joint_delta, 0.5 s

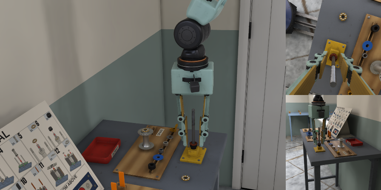R joints 7 42 108 0 30 -105, 763 -92 67, 0 0 -100, 99 15 0, 36. Torso joints 164. Camera 548 861 612, 34 -86 -37, -94 -35 -6

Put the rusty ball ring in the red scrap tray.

R500500500499500501480
